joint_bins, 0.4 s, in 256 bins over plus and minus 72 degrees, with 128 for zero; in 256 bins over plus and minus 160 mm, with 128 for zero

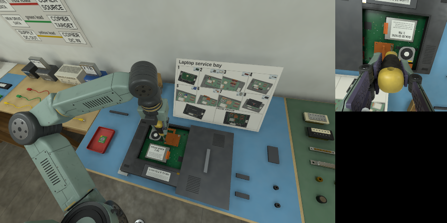R joints -58 116 60 116 53 102 -76, 569 -66 1061, 0 0 -100, -11 99 0, 31. Torso joints 618. Base. Camera 342 -226 1562, 50 25 -83, 28 -95 -12

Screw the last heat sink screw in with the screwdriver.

128 129 129 127 128 127 40 1 128 128 128 128
